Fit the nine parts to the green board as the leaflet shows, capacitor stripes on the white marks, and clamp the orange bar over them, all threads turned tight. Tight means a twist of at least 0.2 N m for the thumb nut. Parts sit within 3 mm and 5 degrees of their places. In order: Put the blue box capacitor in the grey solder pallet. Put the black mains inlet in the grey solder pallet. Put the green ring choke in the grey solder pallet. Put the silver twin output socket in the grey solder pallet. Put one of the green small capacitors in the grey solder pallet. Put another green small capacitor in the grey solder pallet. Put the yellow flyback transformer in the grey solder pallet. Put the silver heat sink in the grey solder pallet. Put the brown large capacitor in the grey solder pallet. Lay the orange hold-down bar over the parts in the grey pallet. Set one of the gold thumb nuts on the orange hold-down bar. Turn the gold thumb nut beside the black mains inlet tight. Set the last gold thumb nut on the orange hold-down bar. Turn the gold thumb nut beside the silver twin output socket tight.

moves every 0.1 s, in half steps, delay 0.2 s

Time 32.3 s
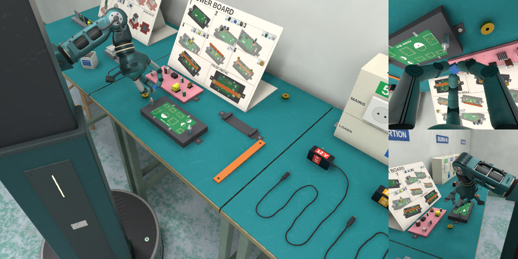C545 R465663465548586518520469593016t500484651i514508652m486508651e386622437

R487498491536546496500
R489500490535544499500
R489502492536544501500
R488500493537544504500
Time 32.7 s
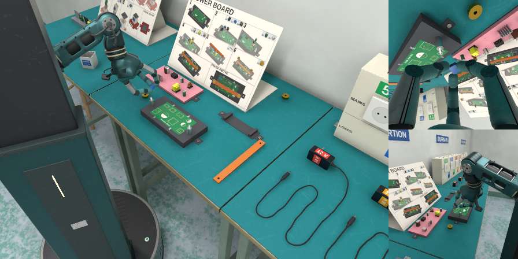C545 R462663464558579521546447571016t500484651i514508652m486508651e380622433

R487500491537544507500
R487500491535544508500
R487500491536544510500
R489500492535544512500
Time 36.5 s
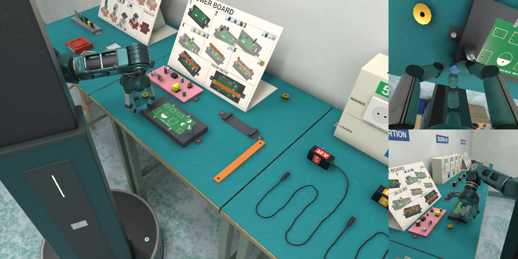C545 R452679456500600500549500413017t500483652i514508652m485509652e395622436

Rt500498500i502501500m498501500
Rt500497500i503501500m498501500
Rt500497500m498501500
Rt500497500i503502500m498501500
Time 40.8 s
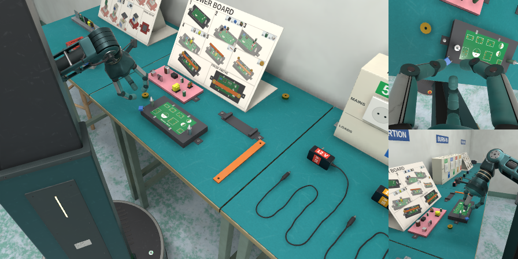C545 R452661456535593510550490414028t500477652i519511652m481511652e379622415

R496496500463430460500t500503499i497498499m504498498
R496500500459432464500t500498501i502501502m497502501
R497500499457434465500
R498502501452436465500
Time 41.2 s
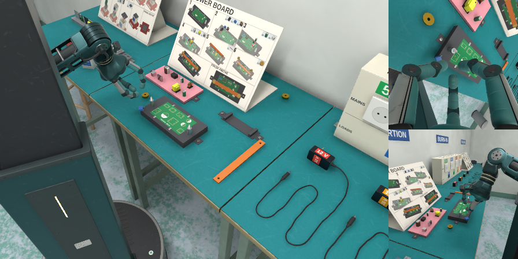C545 R452660456555583512576456452020t500481651i516509651m485509651e376621411

R496502502448438465500i501501500
R496500500444442467500
R497500499443444467500
R497502499441446468500
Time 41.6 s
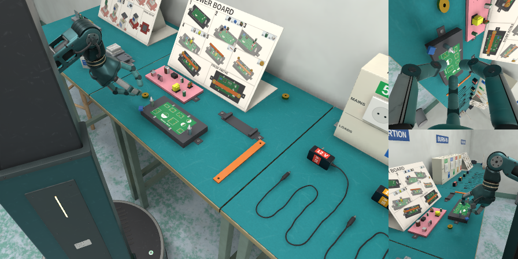C545 R452660456569571513570430509025t500479652i518510652m481511652e377620406

R497502499440448466500
R497502499437452465500
R498502501435454466500
R498500501432456468500
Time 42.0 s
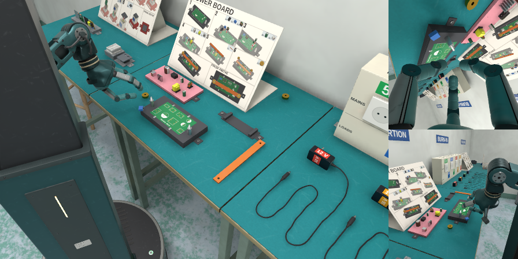C545 R451660456579559515539432562026t500479652i518511652m481511652e381620401

R500500500431460466500
R500502500429462467500
R498502501426464471500
R497500499425468476500
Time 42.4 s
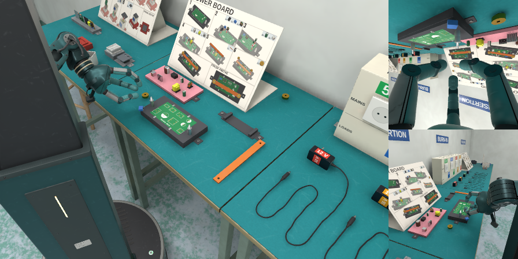C545 R451660456588546515501468595026t500479652i518511652m481511652e386620401

R497500499422470479500
R498500501421472482500
R498500501419474483500
R498500501419474483500
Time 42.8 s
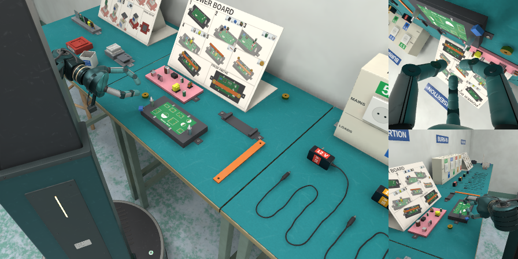C545 R451660456591539513476525594026t500479652i518511652m481511652e389621403

R500502500417476484500
R500504500418476486500
R498506501418478486500
R498510501418480486500
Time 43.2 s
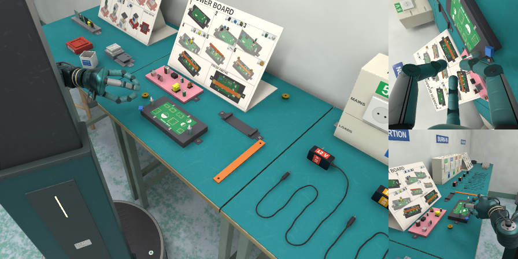C545 R451660456594534508468576557026t500479652i518511652m481511652e389621404

R498512501422484486500
R500508500449490491500
R500504500
hold
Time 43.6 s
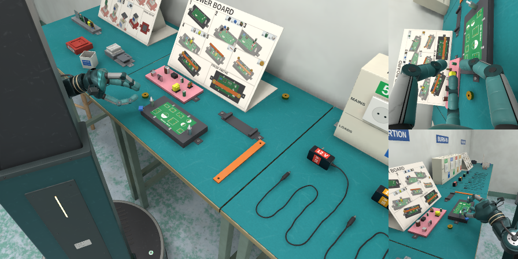C545 R450662456596528502472596502026t500479652i518511652m481511652e390621404

hold
hold
R500510500e499510498
R500526500e499526498
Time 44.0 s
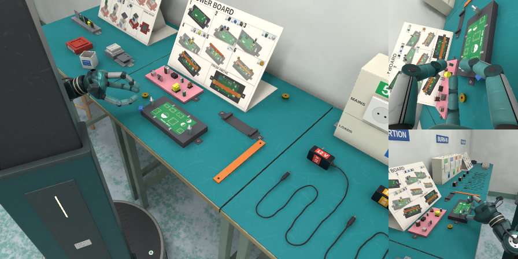C545 R450662456596527502473596499026t500479652i518511652m481511652e390621404

R500540500e500540500
R500546500e501544502
R500542500e499544498
R500528500e500532496
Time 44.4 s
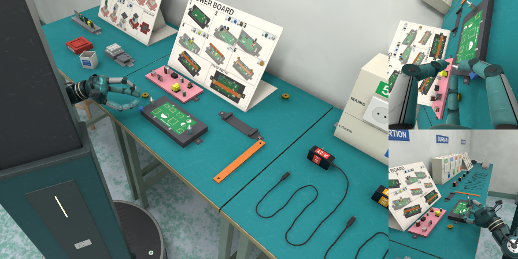C545 R450670456596527502473596500026t500479652i518511652m481511652e390628405

R500512500
hold
hold
hold
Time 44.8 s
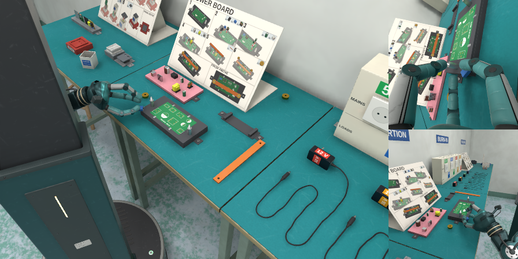C545 R450673456596527502473596500026t500479652i518511652m481511652e390632404

R500516500498504501500
R501530502498506501500
R501532502
R501528502500502500500
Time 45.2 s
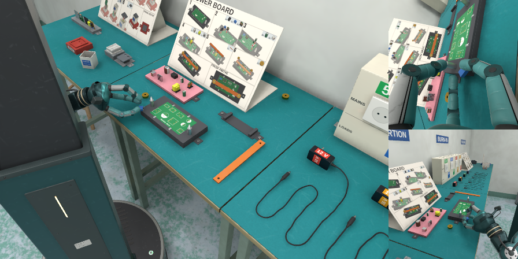C545 R450676456596527500473596499026t500479652i518511652m481511652e390633408

R500520500
R500514500
R499508498
hold
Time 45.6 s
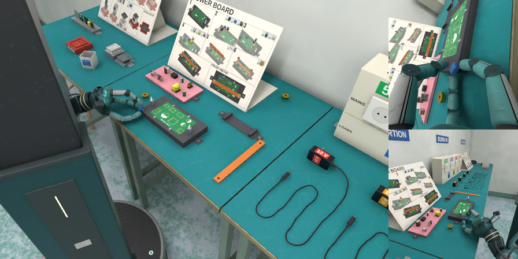C545 R450681456596527499473596500026t500479652i518511652m481511652e390633412

hold
Rt500503500i498499500m502499500
Rt500505500i496498500m503498500
hold
Rt500505500i496498500m504498500
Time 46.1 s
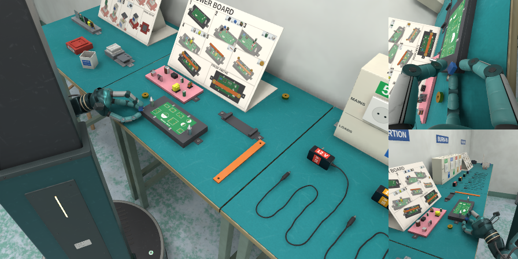C545 R450681456596527499473596500022t500481652i517510652m483510652e390633413

Rt500505500i496498500m504498500
Rt500505500i496498500
Rt500500499i498499500m501499500
Rt500503498i496498498m504498498
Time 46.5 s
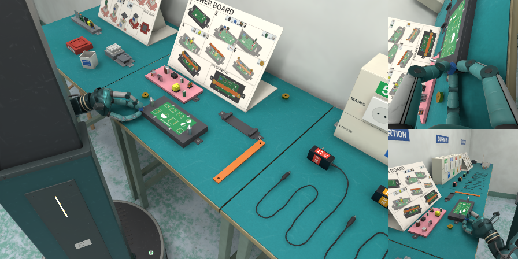C545 R450681456596527499473596500014t500486653i514508653m486508653e390633413

Rt500506496i492495495m508495495
Rt500509496i489494493m511494494
Ri490494494
Ri491495495
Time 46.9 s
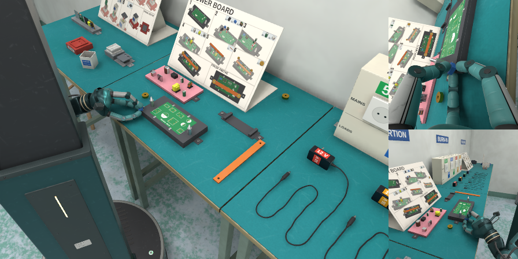C545 R450681456596527499473596500011t500486652i512507652m487507651e390633413

Rm508495496
hold
hold
R500490500
R500478500
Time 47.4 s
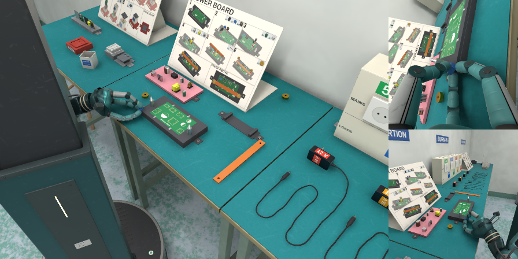C545 R450681456596527499473596500010t500486652i512507651m488507651e390633413

R500470500i494496497m504497498
R502472499t500507497i497497499m500499500
R502482499i497497499m499499500
R500492500500500500500t500508496i497496498m500498499
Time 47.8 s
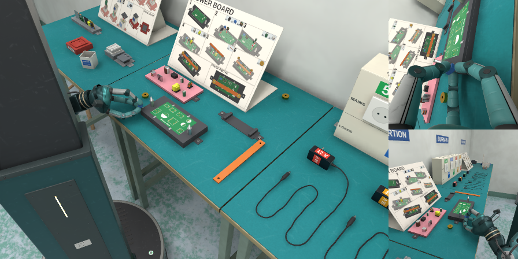C545 R450677456596528499472596500008t500486652i510506651m490506650e390633408

Ri497496498m500498499
Rt500505497i498496498m503496498
Ri498496498m503496498
R500490500i498496498m503496498e500490500
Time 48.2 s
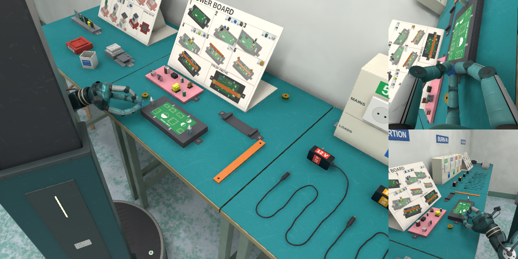C545 R450675456596528499472596500008t500488651i510506651m488507651e390633407

R500474500t500505498i498496499m503496499e500474500
R500458500i498496499m503496499e499460498
R500452500i498496499m503496499e501456497
R500454500i498496498m503496498e499456498
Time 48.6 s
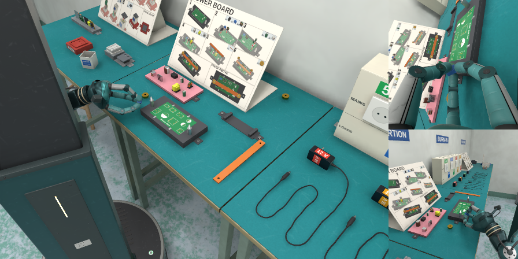C545 R450671456596528499472596500008t500488651i510506651m488507651e390628407

R500466500i498496498m503496498e500460504
R500482500i498496498m503496498e501474506
Rt500506497i498496498m502496498
Ri498496498m502496498
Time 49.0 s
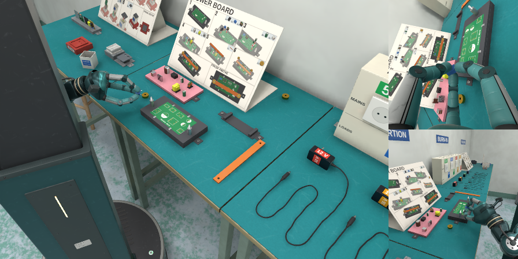C545 R450663456596528499472596500008t500488652i510506651m489507651e390620407

Ri498496498m502496498
Ri498496498m502495498
R500500500501502502500i499496498m502495498
R510508498500518518500i499496498m502495498
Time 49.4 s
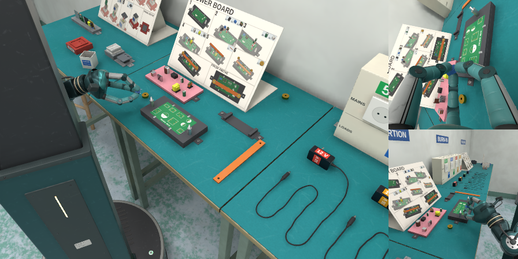C545 R450663456596528499472596500008t500488651i510506651m488507651e390620407

R523518498498540538500i499496499m502495498
R532510531506544550500t500506497i498496499m503495498
R535492574518538551500t500507496i497495498m504494497
R541476596524528555500t500508496i496494497m505494497
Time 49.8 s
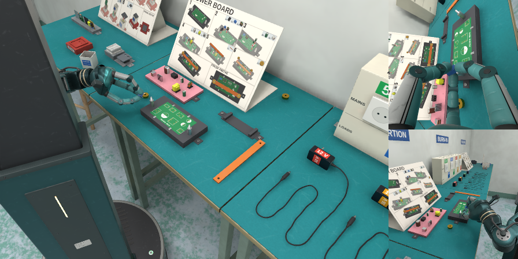C545 R454666457585549480452587509008t500488651i510506651m488507651e389621414

R546468593525520561500i495494497m505493497
R542476556522506569500i496494497m505493497
R530490508518490576500i496494497m505493496
R503508459514474573500i496495497m505493496
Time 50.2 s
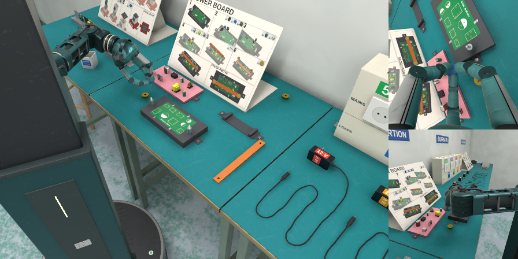C545 R462662475551583479422555531007t500488651i510506651m489507651e394620431

R471520425512464563500i496495497m505493496
R444522414512460549500t500507497i498496499m503494498
R432516417514460540500t500506497i499496499m502495499
R448508447509470524500t500507496i498496498m503494498
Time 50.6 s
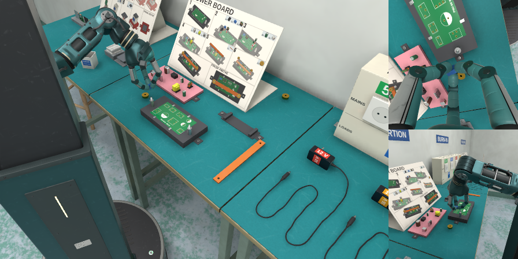C545 R457665463510599495402511513007t500488651i510506651m489506651e390621420

R477504480t500508496i496495497m505493497
Rt500507497i498495498m504494497
Rt500506497i500497499m502495498
Ri500497499m502495498
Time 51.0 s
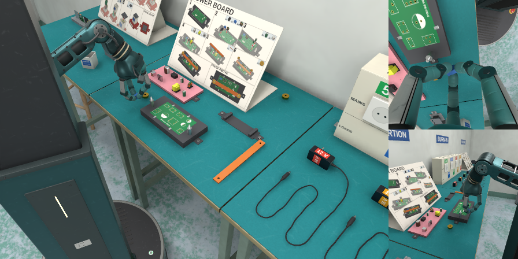C545 R450666456500600500400500500007t500488651i510506651m489507651e384621413

Ri500497499m502495498
Ri499496499m502495498
R499498498i499496499m503495498
Ri499496499m503495498
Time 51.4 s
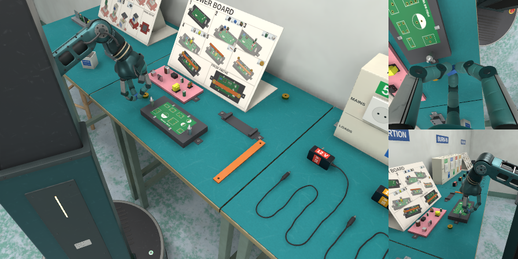C545 R450666456500600500400500501008t500489651i511506651m488507651e384621414

R500500500i499496499m503495498
Ri499496499m503495498
Ri499496499m503495498
R499496498505512496500i499496499m503495498
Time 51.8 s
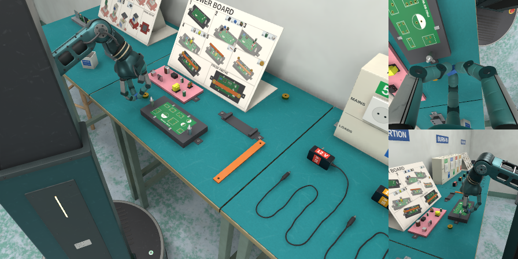C545 R450666456500600500400500501008t500489651i510506651m488507651e384621413

R502488499513542485500i499496499m503495498
R502484499520570477500i499496499m503495498
R506486499527582478500i498496498m504494497
R509492500529584482500t500507497i497495498m505493497
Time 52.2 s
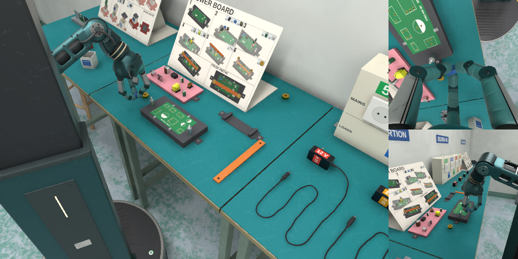C545 R451664456510599507404508528008t500489651i510506651m488507651e382620411

R512496503532582487500t500508496i496494497m506492496
R515498504533582491500i496494498m506492496
R516500501537582494500i497495498m506492496
R516500501538582495500i497495498m505492496
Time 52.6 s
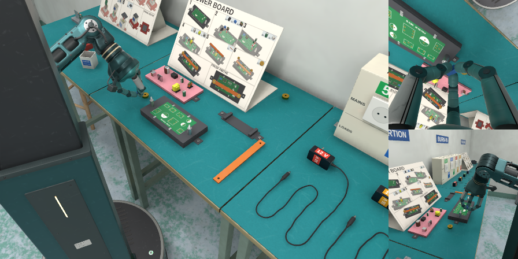C545 R454663456528594518438504578007t500489651i510506651m489507651e383620412

R514500502541580498500i497495497m505492496
R515500504545578501500i497495497m505492496
R516500501547576502500i497495497m505492496
R519500502548574504500i497495498m505492496
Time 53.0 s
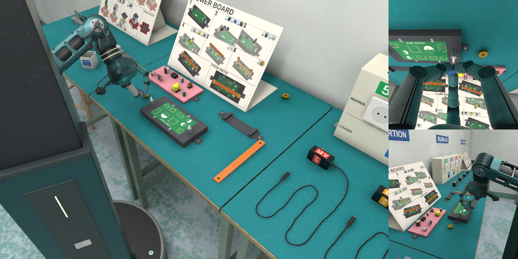C545 R457663457542587524492477597007t500489651i510506651m489507651e385621414

R519500502552572507500i497495498m505492496
R519500502553572508500i497495498m505492496
R518500500552570513500i497495497m505492496
R519500502552570517500i497495497m505492496
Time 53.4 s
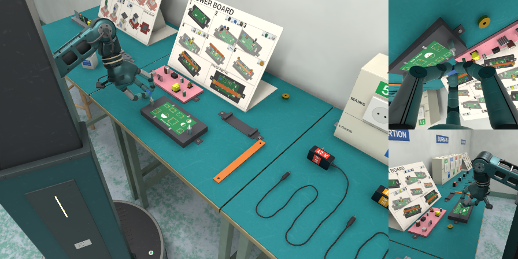C545 R461663458554579529541445573007t500489651i510506651m489507651e385621415

R519500502552570522500i497495498m505492496
R519500502550568525500t500509495i498495498m505492496
R519500502544568532500i498495498m505492496
R520498504540568538500t500508496i497495498m505492496
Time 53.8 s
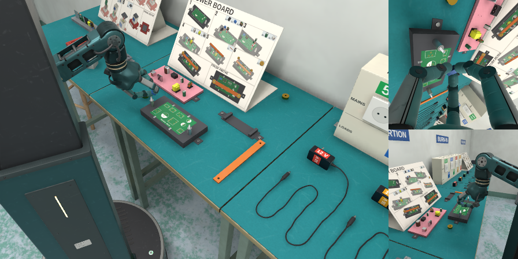C545 R465663458558576530574436520007t500489651i510506651m489507651e386621417

R520498504537570540500i497495498m505492496
R520498504533572542500i498495498m505492496
R520500504527574543500i498495498m505492496
R520500504524574542500i498495498m505492496
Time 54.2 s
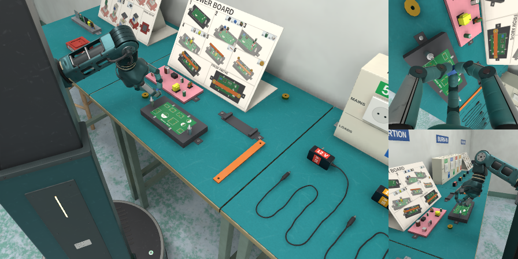C545 R469663459548584524585462463007t500489651i510506651m489507651e394621420

R517500503520576542500i498495498m505492496
R517500503517578541500i498495498m505492496
R517500503512578539500i498495498m505492496
R517506503507580539500i498495498m505492496
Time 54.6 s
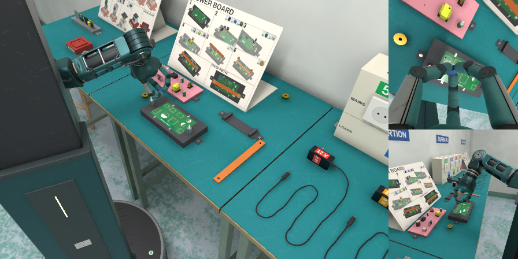C545 R473663459531594514557493418007t500489651i510506651m489507651e401620421

R514514502503582539500i498495498m505492496
R512524503496580537500i498495498m505492496
R511536504487578539500i498495498m505492496
R508538503487566533500i498495498m505492496
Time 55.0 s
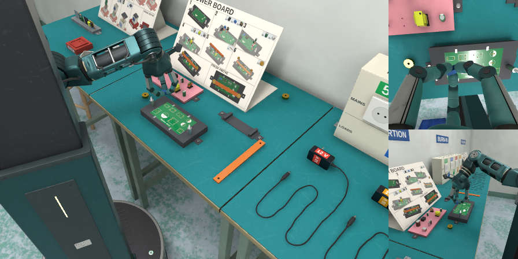C545 R475666459509600504502503400007t500489651i510506651m489507651e407619423

R504522503491538518500i498495498m505492496
R500506500i498495498m505492496
Rt499507496i500496499m504493497
Rt499506497i501497500m503495498
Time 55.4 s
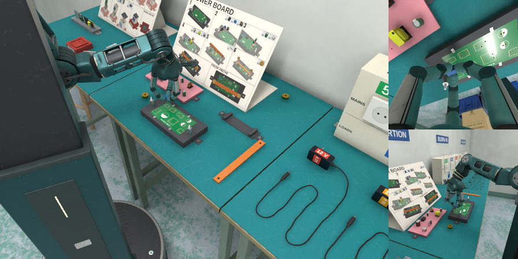C545 R476671460493600496472494404007t500489651i510506651m489507651e412618426

Ri501497500m503495498
Ri500497500m503495498
Ri500496499m503495498
Ri500496499m503495498
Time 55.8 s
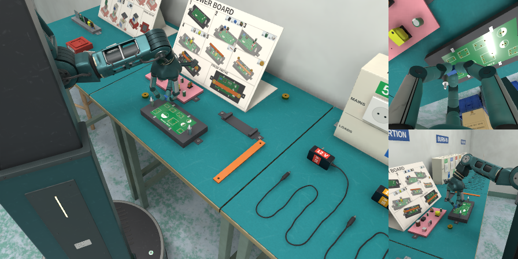C545 R476671460494600496472495404008t500489651i511506651m488507651e412618425

Ri500496499m503495498
R500504500i500497499m503495497
R501518502i500497499m503495497
R502528504i500497499m504495497
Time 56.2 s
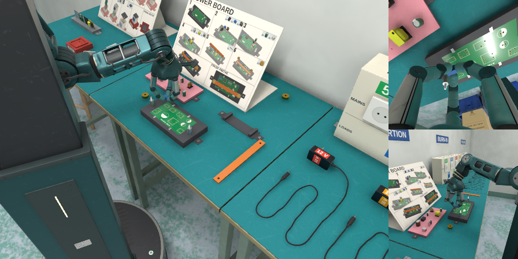C545 R476671460494600496472495404008t500489651i511506651m488507651e412618425

R501526502i500497500m504495498
R500518500i500497500m503495498
R500512500i500497499m504495498
R500510500i500496499m504495498
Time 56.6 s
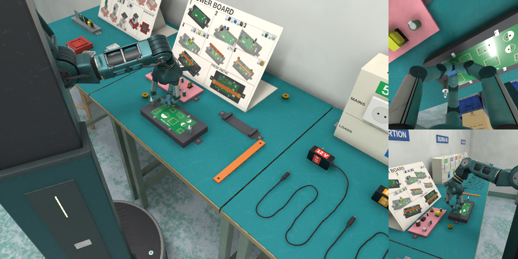C545 R476676460494600496472495404008t500489651i511506651m488507651e412618426

R500508500i500497499m504494498
R500508500i500496499m504494497
Rt499507497i498496499m505494497
Rt499507496i497495498m506493496
